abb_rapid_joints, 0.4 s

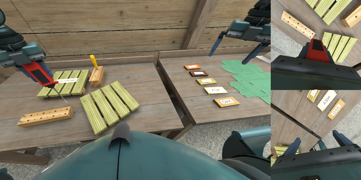R joints 121 72 -98 89 -80 111 -121, 421 -443 317, 1 1 -100, -64 -77 -1, 110. L joints 110 62 -95 97 101 -102 64, 452 337 264, 0 0 -100, 47 -88 -1, 42. Torso joints 335. Base. Camera 108 -10 502, 67 -8 -73, -12 -99 0
T_ROB_R: MoveAbsJ [121.4,71.5,-97.9,89.3,-79.7,111.5,-121.3], vmax, fine, tool0;
T_ROB_R: g_MoveTo 110.0;
T_ROB_L: MoveAbsJ [110.3,61.8,-94.5,97.1,101.2,-102.4,64.3], vmax, fine, tool0;
T_ROB_L: g_MoveTo 41.8;
Set_torso [335.2];
Set_base [0.0,0.0,0.0];

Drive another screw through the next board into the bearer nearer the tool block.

T_ROB_R: MoveAbsJ [121.4,71.6,-97.9,89.4,-79.7,111.4,-121.3], vmax, fine, tool0;
T_ROB_L: MoveAbsJ [109.0,47.4,-94.9,91.5,103.1,-98.9,72.6], vmax, fine, tool0;
T_ROB_L: g_MoveTo 31.8;
Set_base [-0.1,-0.2,0.0];
